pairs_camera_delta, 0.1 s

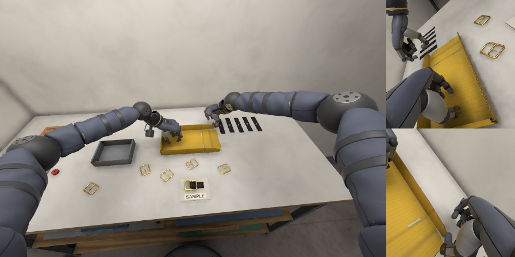R 92 -30 774, 0 69 72, -49 -63 60, 19, tips 17 23 107, 17 70 108, 6 44 74, -9 40 66, -21 39 60. L -93 60 724, -1 69 72, -97 18 -18, 16, tips 15 -24 125, 15 -67 125, 6 -43 74, -10 -40 66, -21 -39 60. Base. Head 0 46. Camera 579, 0 -69 -72

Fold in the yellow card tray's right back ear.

R: position x=+0 y=+0 z=+2 rotation rx=-0.1 ry=+0.0 rz=+0.1 grip=-1 thumb thumb_x=+0 thumb_y=+0 thumb_z=+0 index index_x=+0 index_y=+0 index_z=+0 middle middle_x=+0 middle_y=+0 middle_z=+0 ring ring_x=+0 ring_y=+0 ring_z=+0 little little_x=+0 little_y=+0 little_z=+0 | L: position x=-1 y=+4 z=+4 rotation rx=-0.2 ry=-0.1 rz=+0.0 grip=+4 thumb thumb_x=+0 thumb_y=+1 thumb_z=+0 index index_x=-1 index_y=-6 index_z=+1 middle middle_x=+0 middle_y=+0 middle_z=+0 ring ring_x=+0 ring_y=+0 ring_z=+0 little little_x=+0 little_y=+0 little_z=+0 | base forward=+0 left=+0 turn_left=+0.0
